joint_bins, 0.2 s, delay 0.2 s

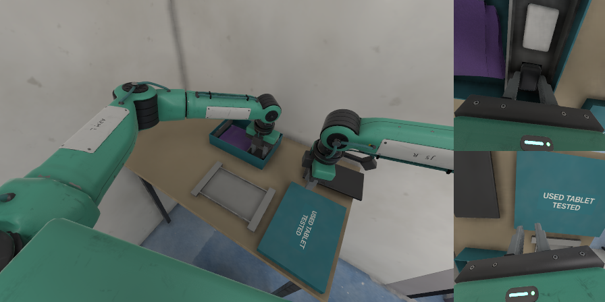R joints 94 36 -102 114 -92 79 -13, 505 -121 912, 0 0 -100, -100 -1 0, 21. L joints 82 19 -97 79 84 -79 44, 646 50 835, 0 0 -100, -30 -95 0, 35. Torso joints 612. Base. Head 17 48. Camera 132 23 1401, 64 20 -74, 29 -96 0

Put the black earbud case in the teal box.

128 128 128 128 128 128 128 49 128 128 128 129 128 128 128 58 128 128 128 128 128 128
